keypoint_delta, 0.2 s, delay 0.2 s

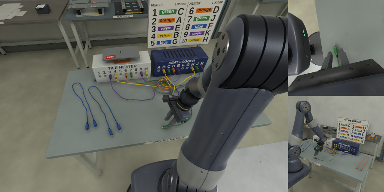R 126 597 338, -34 93 -11, -28 1 96, 25. Base. Head -9 50. Camera 648, 1 77 64, 100 -1 0

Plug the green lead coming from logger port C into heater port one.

R499531493497501507505501509
